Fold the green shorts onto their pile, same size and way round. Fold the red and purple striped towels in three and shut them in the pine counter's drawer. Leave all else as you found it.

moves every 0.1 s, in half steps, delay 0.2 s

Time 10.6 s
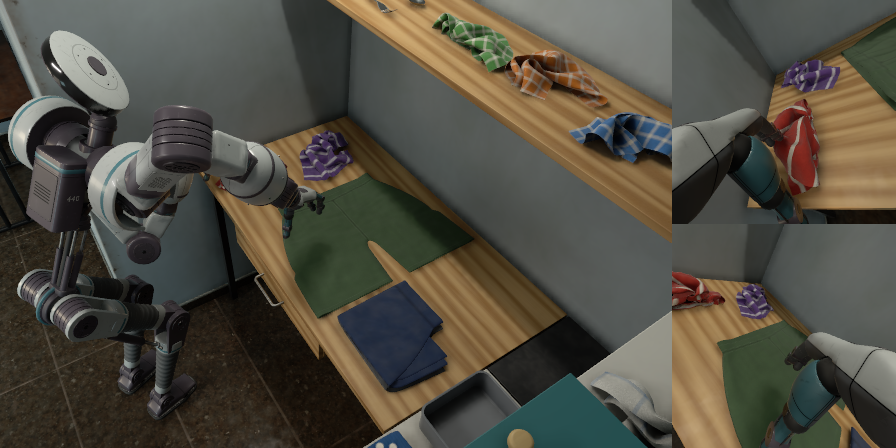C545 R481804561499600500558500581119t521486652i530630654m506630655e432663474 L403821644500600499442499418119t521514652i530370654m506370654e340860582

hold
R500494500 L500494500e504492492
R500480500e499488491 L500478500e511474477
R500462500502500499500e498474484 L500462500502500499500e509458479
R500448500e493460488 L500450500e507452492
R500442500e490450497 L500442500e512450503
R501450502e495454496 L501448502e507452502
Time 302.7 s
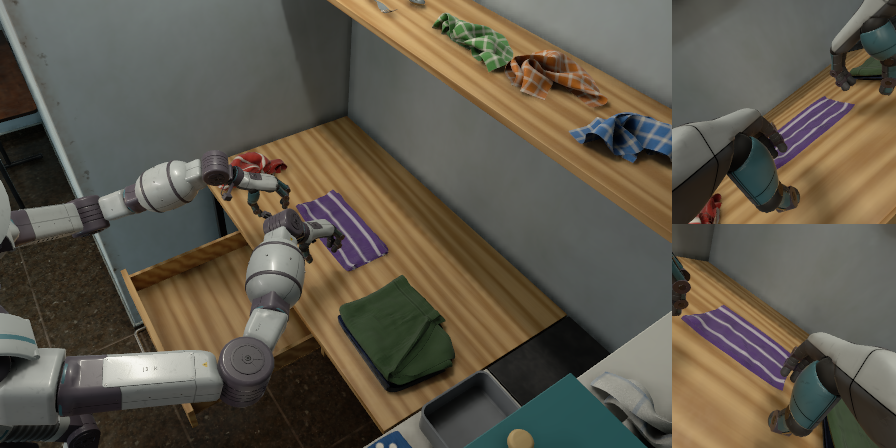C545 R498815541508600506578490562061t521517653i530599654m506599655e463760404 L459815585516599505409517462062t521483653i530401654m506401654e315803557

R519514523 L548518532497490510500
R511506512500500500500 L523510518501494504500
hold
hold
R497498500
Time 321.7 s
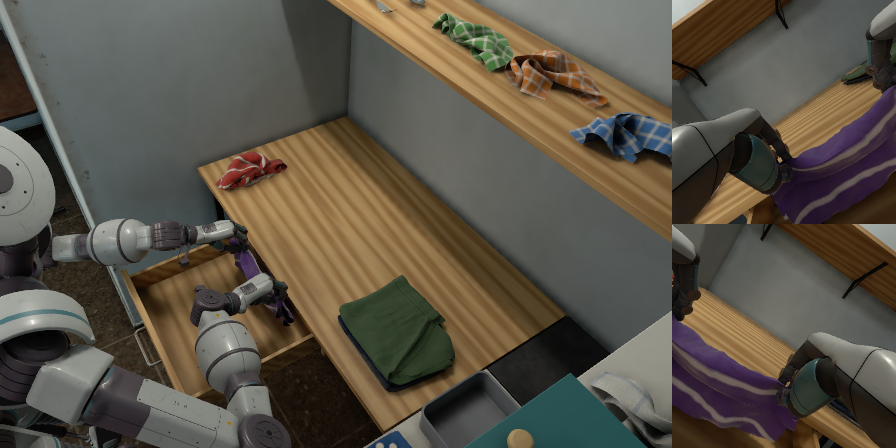C545 R463834508540587530569450553000t523551651i531571654m506571654e471786373 L431836558543587524424549458000t524450652i532429654m506430653e275827541

hold
hold
hold
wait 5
Le497490512
Le495472538
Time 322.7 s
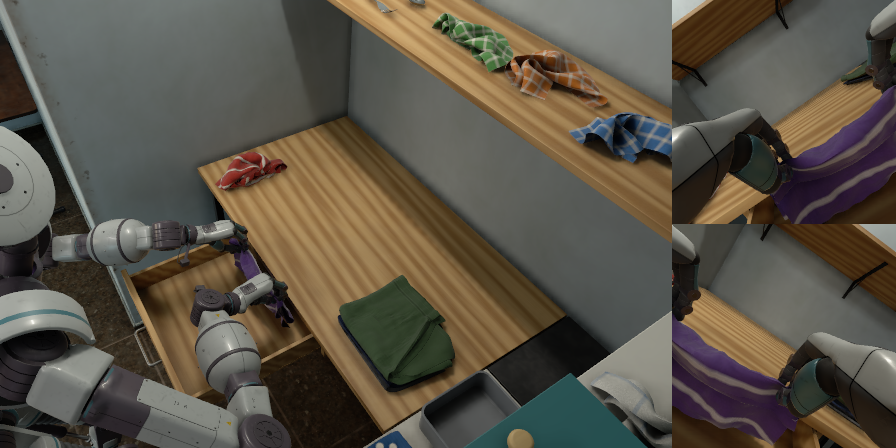C545 R463834508540587530569450553000t523551651i531571654m506571654e471786373 L431836558543587524424549458000t524450652i532429654m506430653e275827541

Le494456556
Le496450562
L500498500e499450560
R500500500 Le502450558
Le503448555
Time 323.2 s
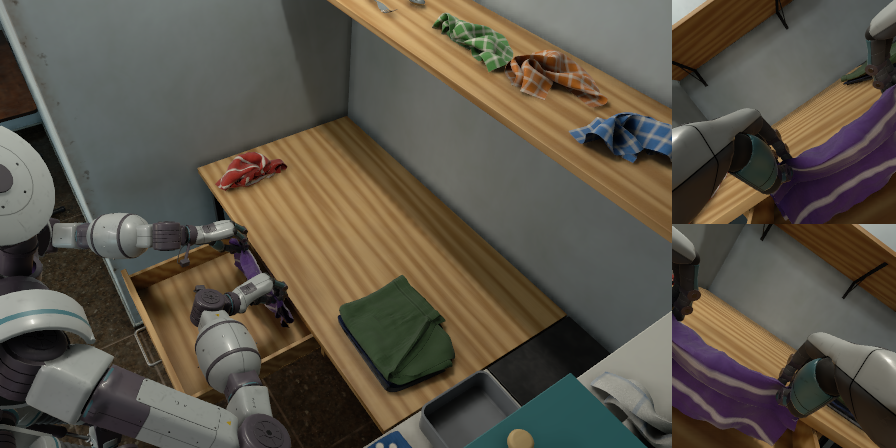C545 R463834509540587530569450553000t523551651i531571654m506571654e471786373 L431836558543587524424549458000t524450652i532429654m506430653e275819551

L500500500e505452548
Le503472528
hold
hold
hold
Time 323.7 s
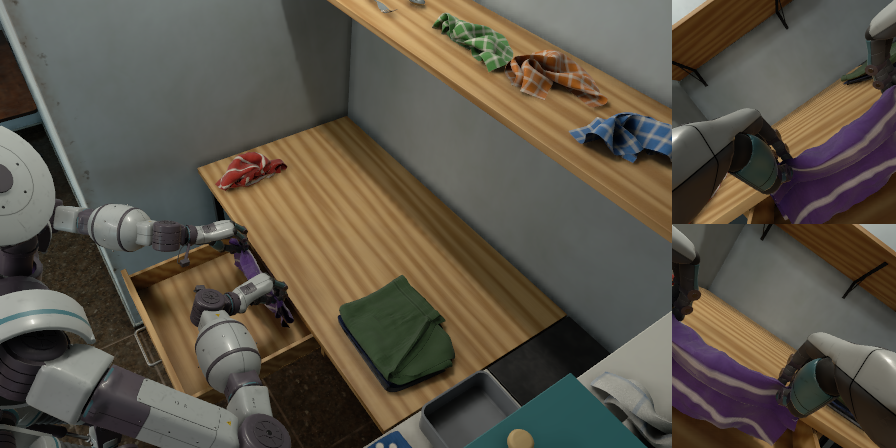C545 R463834509540587530569450553000t523551651i531571654m506571654e471786373 L431836558543587524424549458000t524450652i532429654m506430653e275808564

hold
R496508498 L497508500
R492516496 L493518498
R488524494 L490526493500500497500
R484528492 L486528491
R480530490501502502500 L483528487e482504489
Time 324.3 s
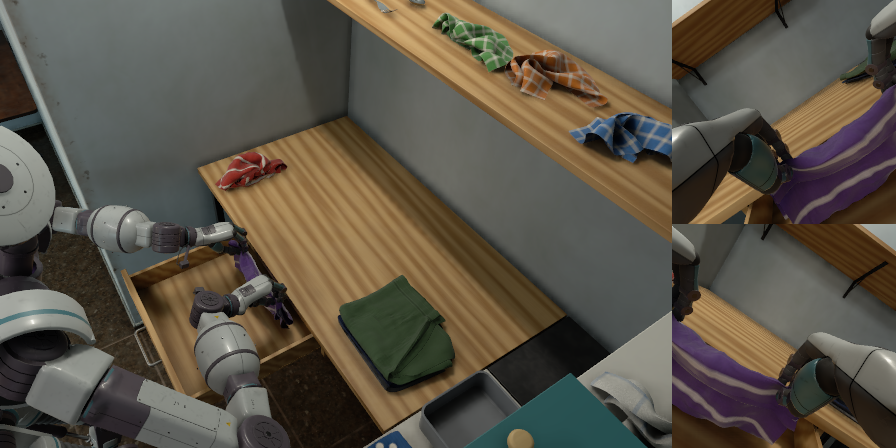C545 R463836508540587530569450553000t523551651i531571654m506571654e471787372 L430838557543587524424549458000t524450652i532429654m506430653e275809563

R479526488 L481524487
R478524486500500500500e492512496 L481522487
R477522485e494510495 L477522485
R475520483e492512493 L475520483
R473518483e490514493 L473520483
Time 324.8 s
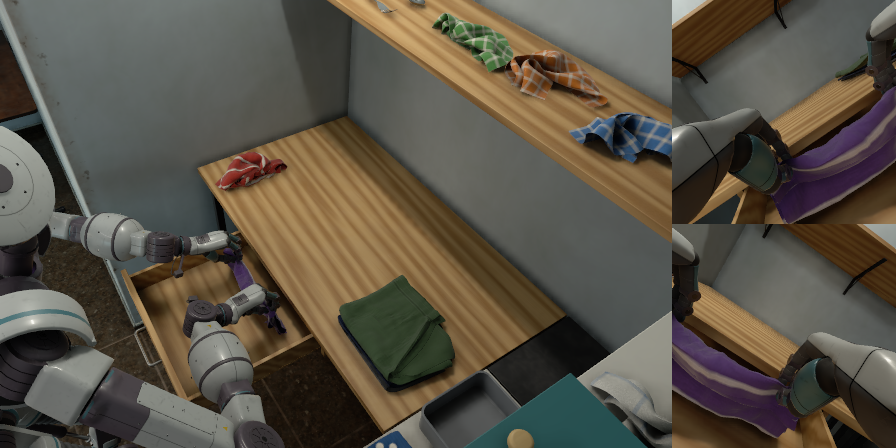C545 R457843505540587530569450552000t523551651i531571654m506571654e468792371 L425845554544587524424550458000t524450652i532429654m506430653e269810559

R471518481e490514493 L473518483
R473516483e490512493 L471516481
R471516481e490514493 L473516480
R469512481e490514493 L472512478502500499500
R466512478e490514493 L466512478
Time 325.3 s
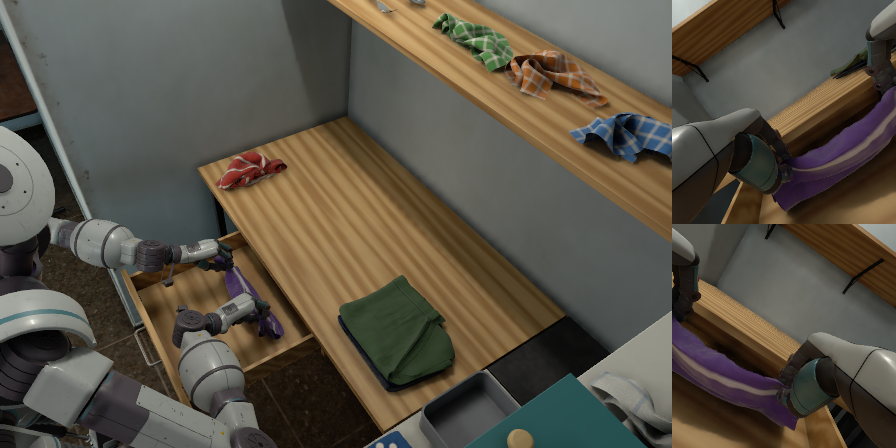C545 R450848501540587530569450552000t523551651i531571654m506571654e465795369 L419849550544587524424550458000t524450652i532429654m506430653e262810556

R465508479502500499500e489514491 L464508477
R464510477e487516492 L464510477
R466510478500500497500e487514492 L467510479502500499500
R474512482e489512495 L475512483
R482514489 L483514487
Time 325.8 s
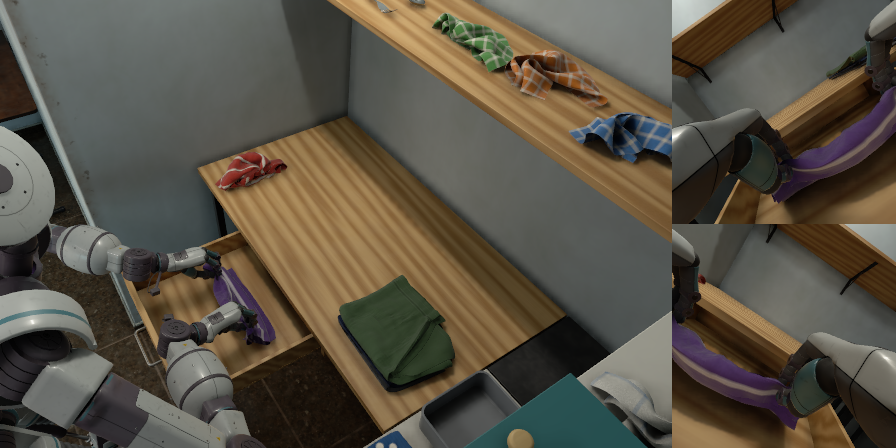C545 R440851494540586531569449552000t523551651i531571654m506571654e462799367 L409852543544586525425551458000t524450652i532429654m506430653e254809552

R495520496502500499500 L495522496500500497500
R506526505 L505528504
R513530508502500499500 L513530508
R518528511 L519526513502500499500
R522526514e503500510 L523524515
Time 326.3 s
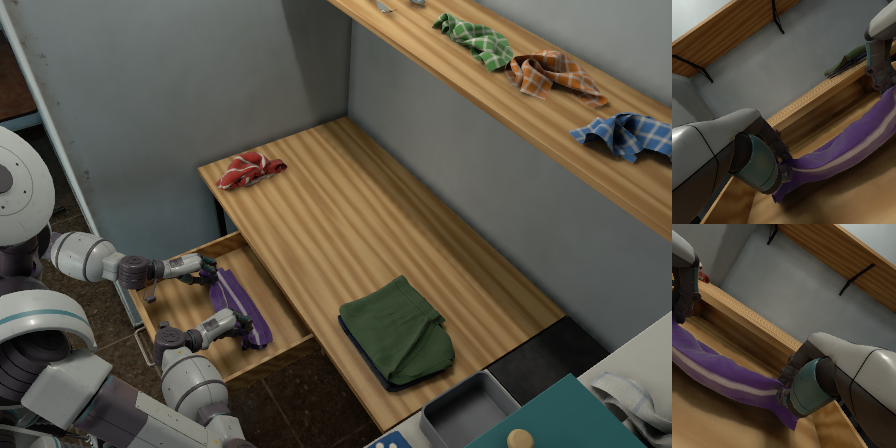C545 R438856493541585532568448551000t523551651i531571654m506571654e460802366 L407858542546585525426552459000t524450652i532429654m506430653e250810548

R523520515e507496512 L523522515
R522514514 L521514515
R518510511 L517508513
R509504506 L509504506
hold
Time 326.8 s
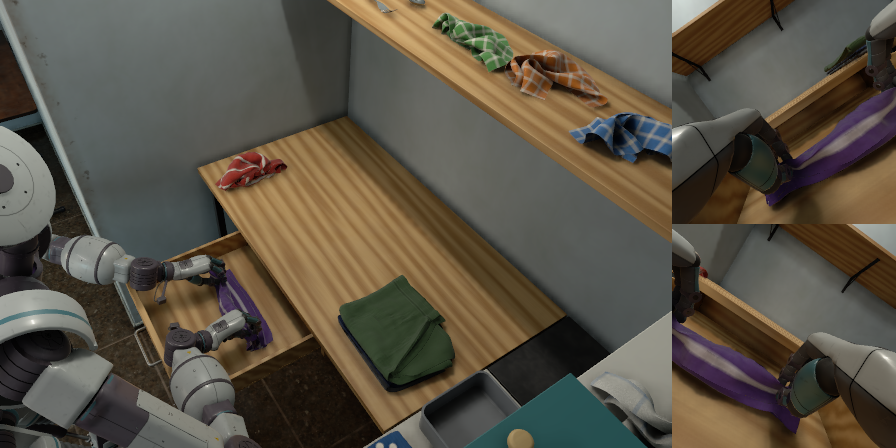C545 R444862497542585532568448551000t523551651i531571654m506571654e460802368 L413863546546585526426553459000t524450652i532429654m506430653e255814546

hold
hold
R499500498498500501500 L496500498498500501500e500492510
R494500495495500504500 L491500494496500505500
R487500492493500508500 L487500492494500509500
R483500490493500510500 L486500491494500512500
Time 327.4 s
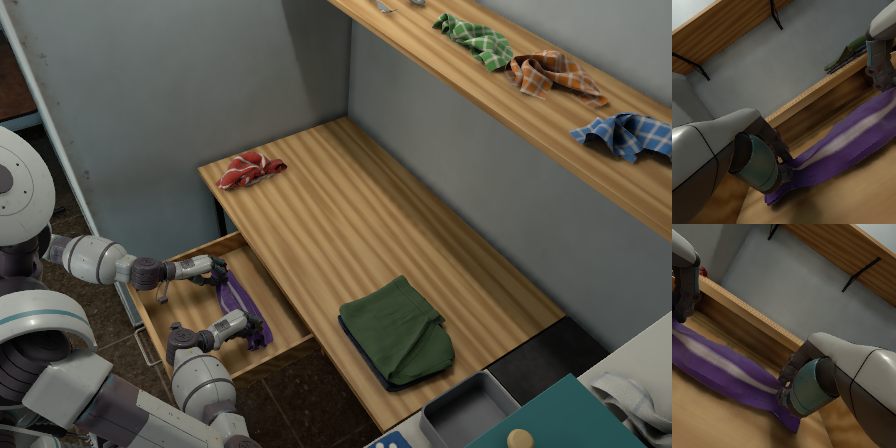C545 R444862497541585532568448551000t523551651i531571654m506571654e460802368 L413863546546585525426552459000t524450652i532429654m506430653e256814547

R485500489491500511500 L484502492492500513500
R489500491491500511500e507490502 L484502492492500513500
R490500493489500513500e508488504 L486500491492500516500
R488500494489500515500e508488504 L489502491490500517500
R488504494487500517500 L490504493490500517500
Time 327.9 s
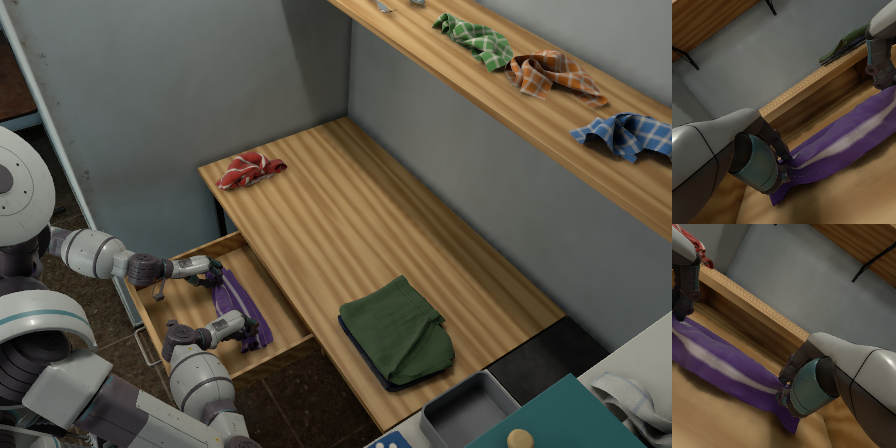C545 R440862494534591525572458555000t523551651i531571654m506571654e461801367 L408864543537591520421542456000t524450652i532429654m506430653e256810552

R490504493487500517500 L491502494490500517500
R491502494487500517500 L491502494490500520500
R493502498487500517500 L494502495490500520500
R496504498487500517500 L495504496489500518500
R496504498487500517500e511486509 L496504498490500517500
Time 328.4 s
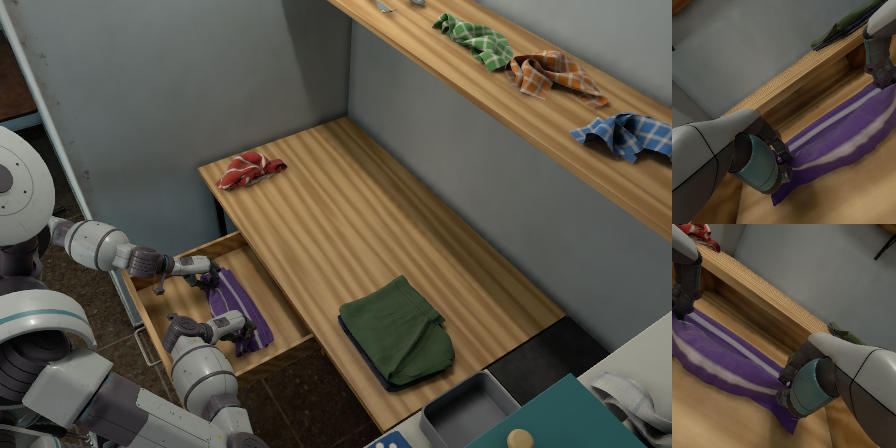C545 R437863492520597515577475558000t523551651i531571654m506571654e463798368 L405865541522597512415525453000t524450652i532429654m506431653e261806558

R496504498487500517500 L497504500490500517500
R497504500489500515500 L499504498490500517500
R500502500489500513500 L500502500492500516500
R501500502493500510500 L502500499494500512500
hold
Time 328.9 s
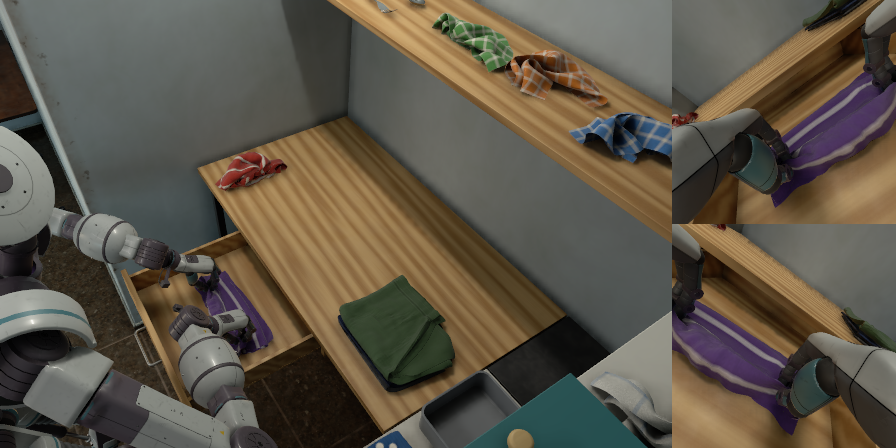C545 R435865491505600504580494560000t523551651i531571654m506571654e465796370 L403866540506600503413506452000t524450652i532429654m506431653e267805563

L500500500
hold
hold
hold
R502504499 L500502500
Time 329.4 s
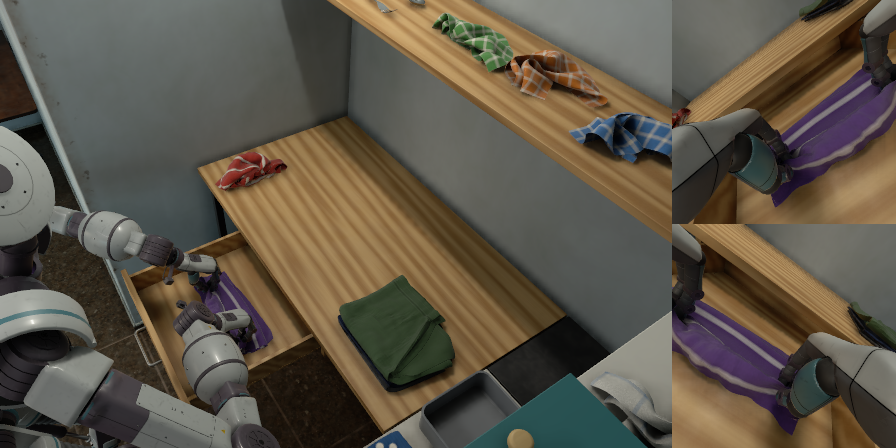C545 R435864491501600500580499560000t523551651i531571654m506570653e466795371 L403866540500600500413501451000t524450652i532429654m506431653e269805564

L500504500
R500504500
R500506500 L500502500
R500506500 L500502500
R500504500 L500504500
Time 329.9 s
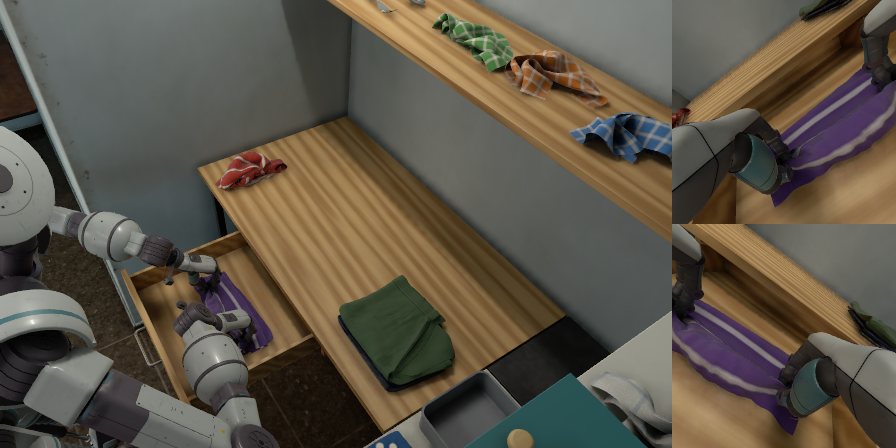C545 R435865491501600501580499560000t523551651i531571654m506570653e466795371 L403867540501600500413501451000t524450652i532429654m506431653e269805564

hold
R500502500
R500504500 L500502500
L500504500
hold
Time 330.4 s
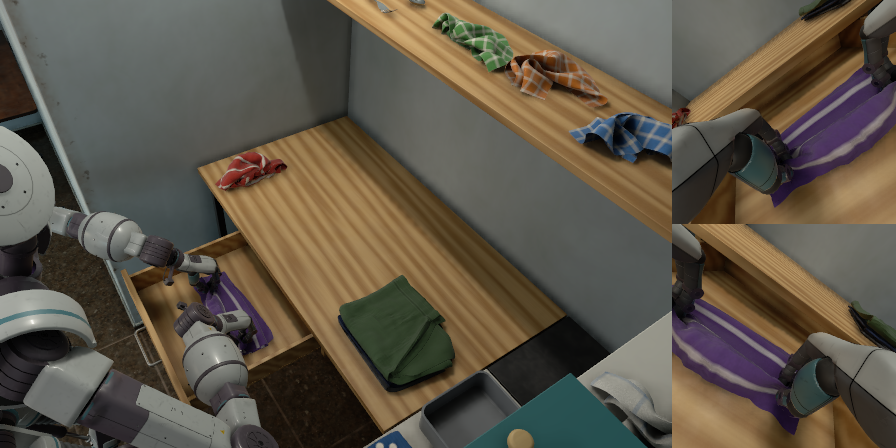C545 R435866491501600501580499560000t523551651i531571654m506570653e465795371 L403867540501600500413501451000t524450652i532429654m506431653e269806563

hold
Rm500492497 Li498519493
R503502500t501517494i499486495m500495498 L501502502t500483493i498514495m500505498
R504502502t500503499i499495498m500499500 L505502504t499496499i498505498m501500500
R505502504t499491501i499504500m500505501 L506502505t498508501i498496500m500494501
R506504505t499492501i499502500m500502501 L506502505t498506501i499498500m500496501
R506504505t499489502i499506501m500506501 L505502504t498510502i500494501m500494501
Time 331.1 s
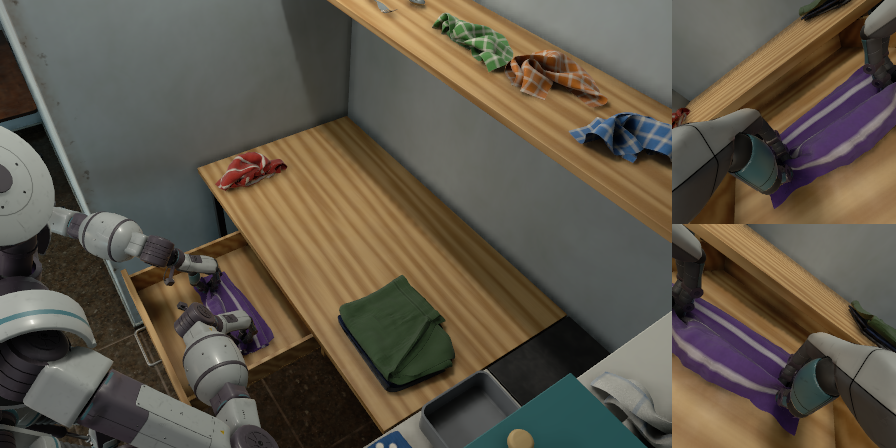C545 R435866491501600500580499560001t522550652i530571654m506571654e465796371 L404867540501600500413501451001t523451652i530429654m506430654e270806563

R505502504i500503500m500503500 L505500504t499505501i500497501m500498501
R507502502t500489501i500507500m500507500 L505500504t499508500i500495500m500496500
R507504502t500493500i500503500m500502500 L505500504t500503500i500499500m500500499
R507504502t500491500i500504500m500503500 L505500504t500506500i500497500m500497500
R505504504t500493500 L508500504m500498500
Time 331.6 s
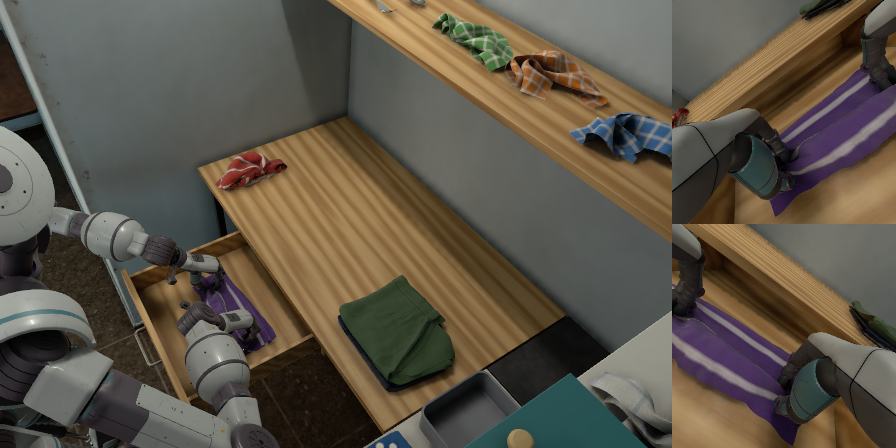C545 R437867492501600500580499560020t521538653i530578654m506578654e466795371 L405868541500600500413500451018t521462653i530423655m506423655e271806563

R505504504t500490500i500505500m500505500 L508500504t500507500i500495500m500495500
R505504504i500503500m500504500 L505500504t500503500i500498500m500498500
R505504504t500490500i500505500m500506500 L505500504t500505499i500496500m500496500
R505504504t500493501 L505500504t500502499i500498500
R505504504t500491501i500507501m500507501 L505500504t500504500i500495500m500494500
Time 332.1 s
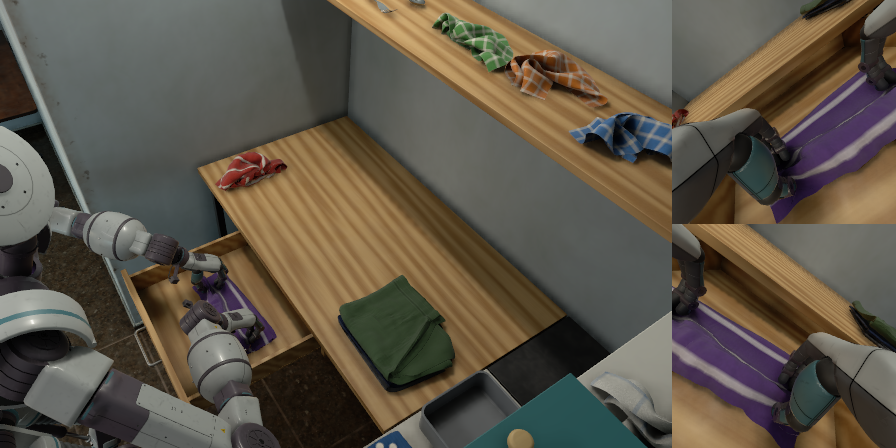C545 R439867493500600500580499560034t521529653i530582654m506582654e466795372 L407867542500600500413501452029t521468653i530419655m506419654e272807564

R504504502i500505501m500504501 L505500504t500500501i500497500m500497500
R504504502t500492500i500506500m500506500 L505500504t500502501i500494500m500495500
R504506502t500495500m500503500 L505500504t501500500i500497500m500498500
R505506504t500494500i500507500m500506500 L506502505t500504500i500495500m500495500
R507504502t500496500i500504500m500505500 L506502505t500501500i500499500m500499500
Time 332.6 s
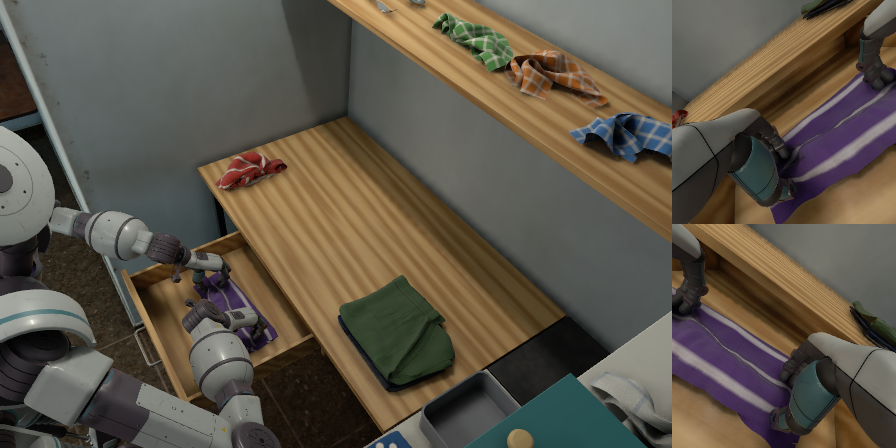C545 R440867494500600500580499560050t521520653i530590655m506590654e466795372 L408867543500600500413501451039t521472654i530413655m506413654e273807564

R507504502t500494500i500505500m500509500 L507500502t500504500i500497500m500497500
R504506502t500494500i500506500m500509500 L505500504t500507500i500493500m500494500
R503504500i500504500m500508500 L504500502t500511500i500491500m500491500
Lt500511499i500492500
R500504500t500498500i500501500 Lt500509499i500495500m500496500
